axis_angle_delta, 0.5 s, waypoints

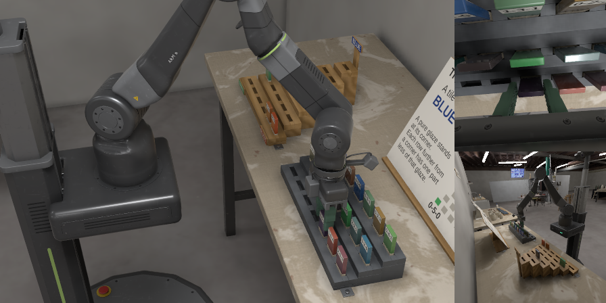R 467 -274 887, 0 0 -100, 0 -100 0, 39. Base. Camera 88 -1206 1802, 14 79 -59, 98 -20 -3

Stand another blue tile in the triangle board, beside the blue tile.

position: 0.0 0.0 1.9; rotation: 0.57 0.82 -0.09 0.2; gripper: 2.5
base: 0.0 0.0 0.0
